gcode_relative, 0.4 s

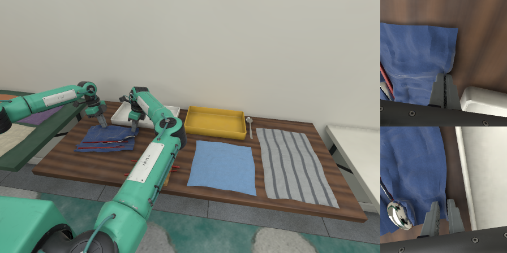R 757 -88 24, -9 24 -97, 99 -6 -11, 14. L 764 81 26, -12 -23 -97, 99 -7 -10, 2. Base. Camera -41 -431 698, 78 4 -62, 8 -100 4

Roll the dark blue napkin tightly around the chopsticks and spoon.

T1 G91 G1 X1.9 Y-0.6 Z8.7 A0.0 B0.0 C0.0 S17.7
T2 G91 G1 X0.0 Y0.0 Z0.0 A0.0 B0.0 C0.0 S3.4
